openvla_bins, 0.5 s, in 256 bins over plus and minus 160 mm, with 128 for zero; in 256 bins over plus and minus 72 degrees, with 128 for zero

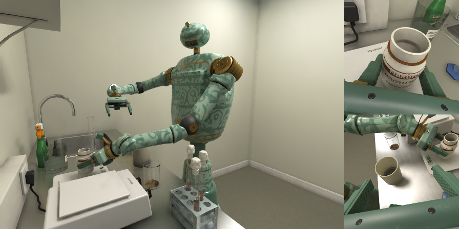R -293 -8 1000, 38 68 -63, -89 7 -45, 109. L -376 209 770, -90 41 17, 11 -16 98, 61. Camera 406, 0 -99 -15

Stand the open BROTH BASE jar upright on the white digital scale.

128 128 128 128 128 128 252 128 146 131 128 128 128 119
